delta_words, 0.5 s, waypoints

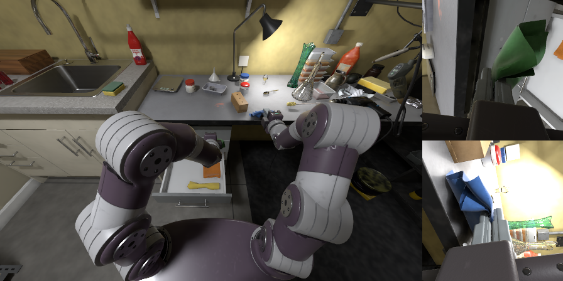R 274 426 575, -1 14 99, 0 -99 14, 6. L -2 500 461, 1 54 84, 0 84 -54, 6. Base. Head 0 48. Camera 1294, 0 74 67, 100 0 0

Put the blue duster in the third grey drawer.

R right 0 close 6 L left 148 down 138 away 7 tipnear 11 open 1
